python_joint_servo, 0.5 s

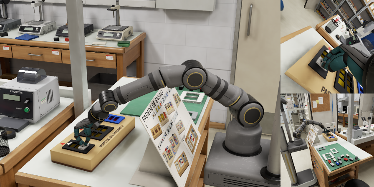R joints -28 47 -7 66 -22 35 45, 633 219 81, 1 1 -100, 100 -8 1, 5, tips 12 31 103, 17 49 104, 4 49 104. Torso joints 586. Base. Camera 18 1330 793, 30 -88 -38, -95 -32 0
arm.servo_j([-0.497, 0.828, -0.115, 1.157, -0.384, 0.614, 0.779])
arm.gripper.move(0.005)
arm.move_thumb(0.012, 0.031, 0.103)
arm.move_index(0.017, 0.049, 0.104)
arm.move_middle(0.004, 0.049, 0.104)
torso.move(0.586)
base.move(0.000, 0.000, 0.000)

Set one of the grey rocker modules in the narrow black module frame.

arm.servo_j([-0.493, 0.801, -0.107, 1.137, -0.377, 0.664, 0.755])
arm.gripper.move(0.040)
arm.move_thumb(0.013, 0.014, 0.105)
arm.move_index(0.017, 0.065, 0.106)
arm.move_middle(0.003, 0.065, 0.106)
